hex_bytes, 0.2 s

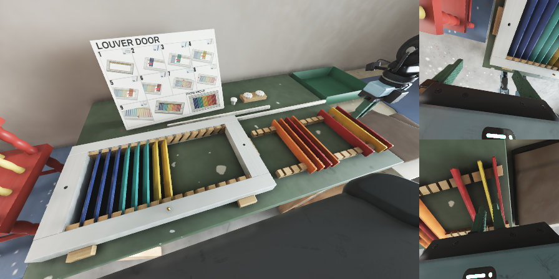R 544 335 396, 0 100 -1, 96 0 28, 16. L -396 229 29, 0 100 0, 96 0 28, 110. Base. Camera 1258, 0 77 63, 100 0 0

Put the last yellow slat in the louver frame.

7FC80A806800800800DB7800800800800800800000800800800
